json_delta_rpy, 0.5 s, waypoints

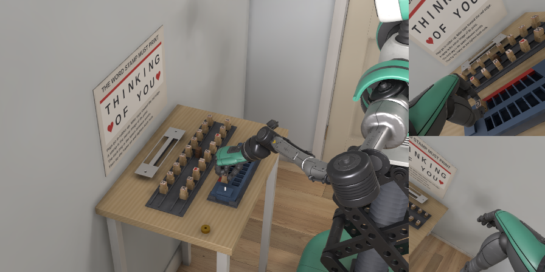R 442 -179 1278, 0 0 -100, 100 0 0, 96, tips 15 -12 123, 21 106 124, 4 106 125, -13 107 122, -28 104 102. L 444 292 887, 13 0 -99, -99 -1 -13, 3, tips 15 -34 124, 16 -60 125, 7 -45 63, -10 -43 56, -22 -42 51. Base. Camera 45 1426 1939, 30 -74 -60, -92 -38 0

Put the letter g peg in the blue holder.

{"right": {"position": {"x": -0.5, "y": 0.1, "z": 0.1}, "rotation": {"roll": -0.1, "pitch": 0.1, "yaw": 0.0}}, "left": {"position": {"x": -0.1, "y": 0.2, "z": -0.2}, "grip": 0.07, "thumb": {"thumb_x": -0.1, "thumb_y": 2.7, "thumb_z": 0.2}, "index": {"index_x": -0.2, "index_y": -2.3, "index_z": 0.4}, "middle": {"middle_x": -0.3, "middle_y": 0.9, "middle_z": 0.2}, "ring": {"ring_x": -0.2, "ring_y": 0.6, "ring_z": 1.6}, "little": {"little_x": 0.6, "little_y": 0.5, "little_z": 0.5}}, "base": {"forward": -0.2, "left": 0.0, "turn_left": 0.0}}
